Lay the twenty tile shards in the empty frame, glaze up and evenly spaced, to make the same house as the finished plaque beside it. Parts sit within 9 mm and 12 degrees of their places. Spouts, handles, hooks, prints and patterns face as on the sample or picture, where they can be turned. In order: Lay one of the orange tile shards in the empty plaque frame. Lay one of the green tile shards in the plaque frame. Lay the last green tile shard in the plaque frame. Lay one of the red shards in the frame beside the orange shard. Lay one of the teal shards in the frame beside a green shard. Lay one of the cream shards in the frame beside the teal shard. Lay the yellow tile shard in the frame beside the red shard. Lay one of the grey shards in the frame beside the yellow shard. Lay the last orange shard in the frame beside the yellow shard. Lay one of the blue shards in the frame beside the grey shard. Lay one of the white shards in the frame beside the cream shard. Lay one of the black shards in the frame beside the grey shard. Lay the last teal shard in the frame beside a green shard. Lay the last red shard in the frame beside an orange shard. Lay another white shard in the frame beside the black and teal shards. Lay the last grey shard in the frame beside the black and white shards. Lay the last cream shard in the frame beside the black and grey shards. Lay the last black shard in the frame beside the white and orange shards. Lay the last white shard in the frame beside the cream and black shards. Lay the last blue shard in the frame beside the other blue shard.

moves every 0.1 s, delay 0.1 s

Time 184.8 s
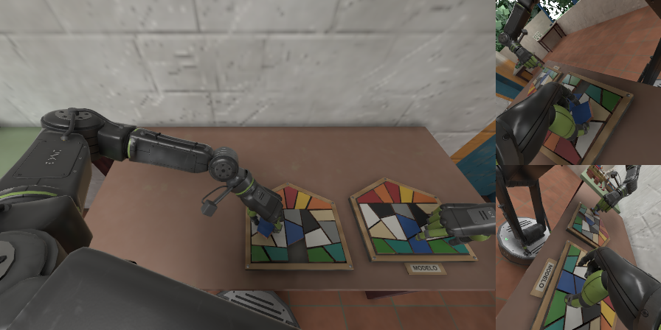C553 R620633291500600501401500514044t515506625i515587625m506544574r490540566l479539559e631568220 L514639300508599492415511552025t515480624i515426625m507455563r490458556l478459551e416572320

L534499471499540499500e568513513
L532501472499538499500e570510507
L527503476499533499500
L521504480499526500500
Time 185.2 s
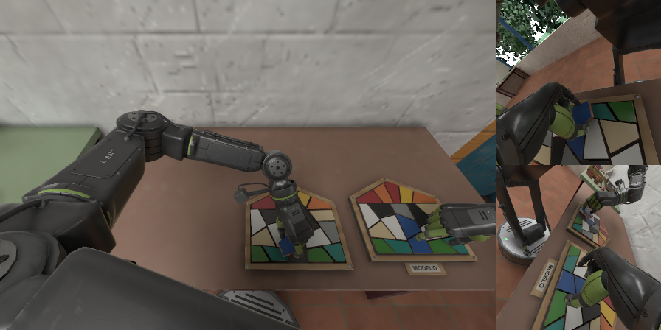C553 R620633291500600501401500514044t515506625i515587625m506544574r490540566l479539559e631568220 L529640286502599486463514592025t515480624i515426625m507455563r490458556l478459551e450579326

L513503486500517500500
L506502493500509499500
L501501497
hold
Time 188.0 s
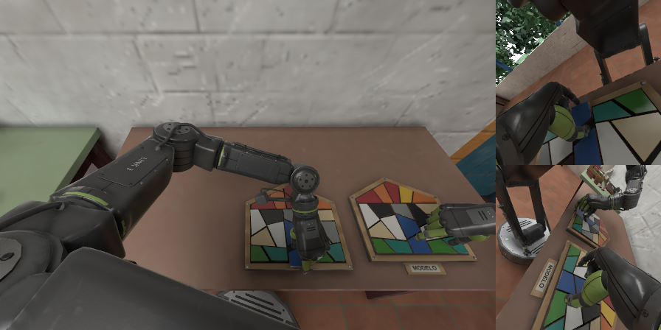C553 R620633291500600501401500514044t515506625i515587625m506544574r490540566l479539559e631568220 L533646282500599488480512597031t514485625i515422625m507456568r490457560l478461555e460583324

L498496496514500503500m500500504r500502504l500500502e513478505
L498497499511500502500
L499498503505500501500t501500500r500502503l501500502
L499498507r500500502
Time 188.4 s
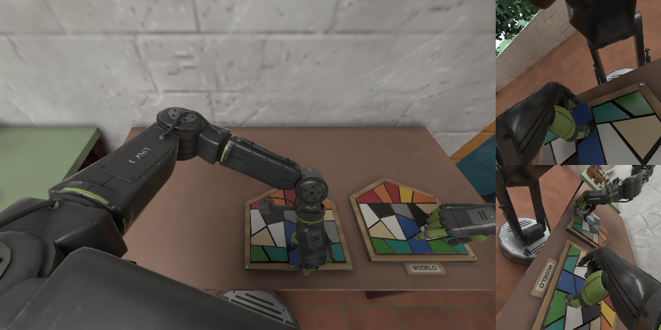C553 R620633291500600501401500514044t515506625i515587625m506544574r490540566l479539559e631568220 L533645282497600507480493598031t514485625i515422625m507456574r490459564l478461558e464575326

L499499509
L499499508r500500501l500500501
L499499506
L499499504
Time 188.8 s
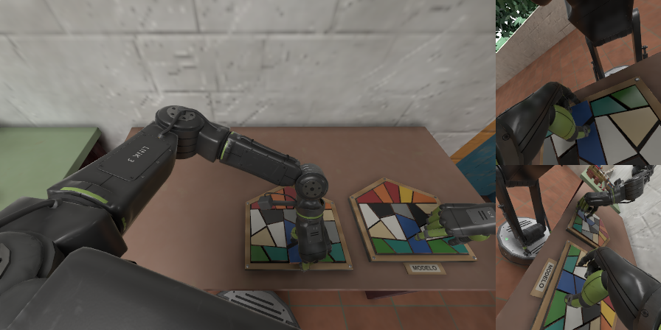C553 R620633291500600501401500514044t515506625i515587625m506544574r490540566l479539559e631568220 L533645286496600507480492598032t515485625i515421625m507456574r490459566l479461559e464574326

hold
L499498500
L499496498
L498489498
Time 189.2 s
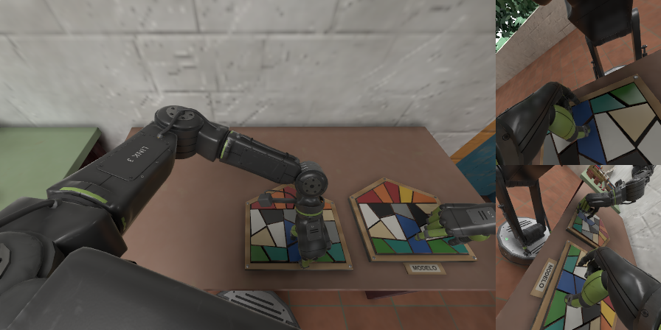C553 R620633291500600501401500514044t515506625i515587625m506544574r490540566l479539559e631568220 L533645287496600507480492598031t515485625i515421625m507456574r490460566l479461560e463574326

L498479498
L495469500500499500500
L488460502500497500500e487476507
L475459505499495500500e472474508
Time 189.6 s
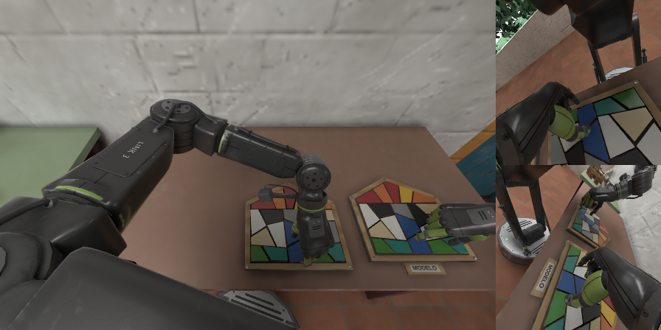C553 R620633291500600501401500514044t515506625i515587625m506544574r490540566l479539559e631568220 L532636286496600507480492598031t515485625i515421625m507456574r490460566l479461560e462570327

L462465508498492499500e455479506
L450478512498489499500e440488501
L443490514498487499500e430494494
L440497514498487499500e426496486
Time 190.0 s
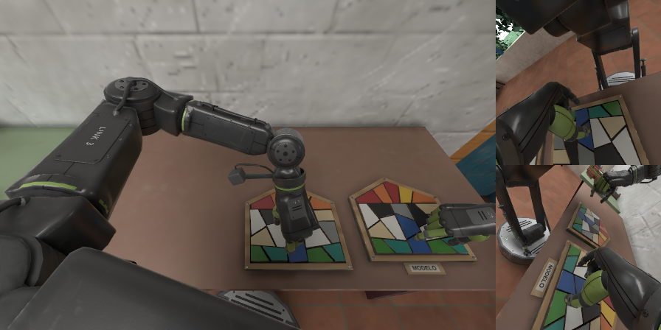C553 R620634291500600501401500514044t515506625i515587625m506544574r490540566l479539559e631568220 L517622290497600505468494595031t515485625i515421625m507456574r490460566l479461560e442561329

L439499514498487499500e426497477
L440499514498486499500e428498468
L439500514498486499500e432496460
L442500514499488499500
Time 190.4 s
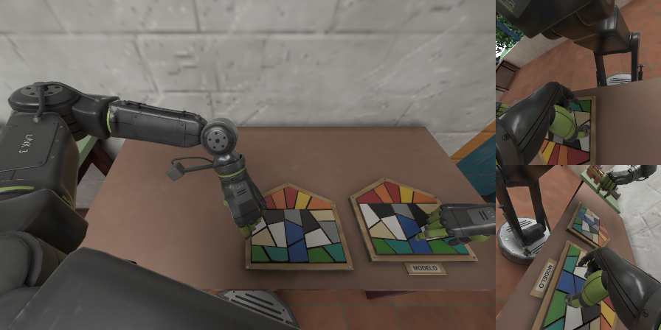C553 R620633291500600501401500514044t515506625i515587625m506544574r490540566l479539559e631568220 L492621297498600502449498586031t515485625i515421625m507456574r490460566l479461560e410560319

L448499513499489499500
L460500510499491500500
L474500506499494500500
L486499503
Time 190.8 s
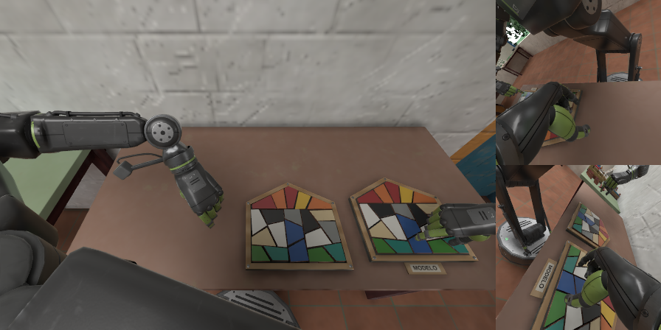C553 R620633291500600501401500514044t515506625i515587625m506544574r490540566l479539559e632568220 L471621302500600500436500577031t515485625i515421625m507456574r490460566l479461560e388558301

L495499501500499501500
hold
hold
hold
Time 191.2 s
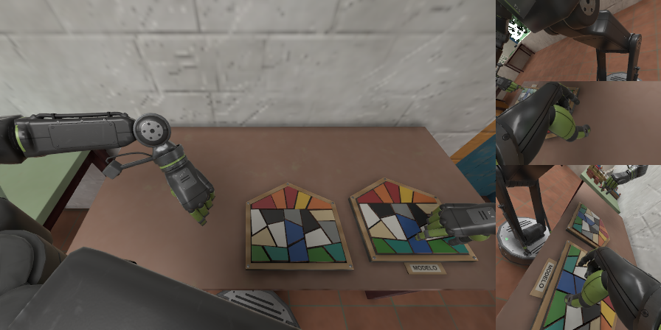C553 R620633291500600501401500514044t515506625i515587625m506544574r490540566l479539559e631568220 L467622303500600499434500575031t515485625i515421625m507456574r490460566l479461560e385558298

hold
hold
hold
hold
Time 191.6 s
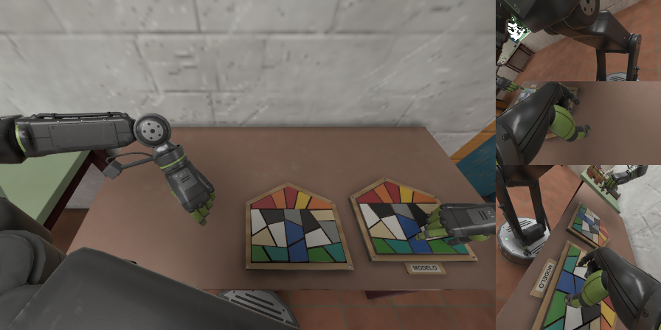C553 R620633291500600501401500514044t515506625i515587625m506544574r490540566l479539559e631568220 L467621303500600499434500575031t515485625i515421625m507456574r490460566l479461560e386558298

hold
hold
hold
hold
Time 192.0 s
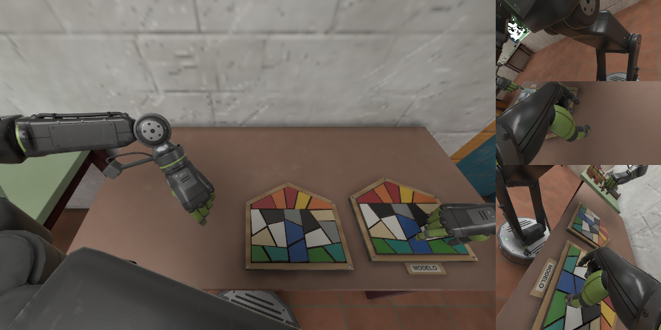C553 R620633291500600501401500514044t515506625i515587625m506544574r490540566l479539559e631568220 L467621303499600499434500575031t515485625i515421625m507456574r490460566l479461560e386558298

done
